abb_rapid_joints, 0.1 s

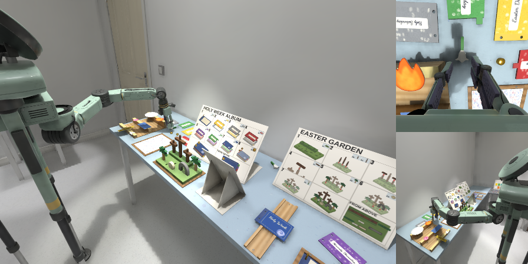R joints -49 98 91 79 -92 -81 152, 861 94 849, 19 -1 -98, -5 -100 0, 40. Torso joints 618. Base. Camera 161 -961 1439, 61 64 -46, 73 -68 2
MoveAbsJ [-49.2,97.6,90.9,79.5,-92.5,-80.8,152.2], vmax, fine, tool0;
g_MoveTo 39.7;
Set_torso [617.8];
Set_base [0.0,0.0,0.0];

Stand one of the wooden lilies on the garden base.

MoveAbsJ [-49.1,96.3,92.1,79.6,-91.4,-79.4,152.4], vmax, fine, tool0;
g_MoveTo 39.3;
Set_torso [619.0];
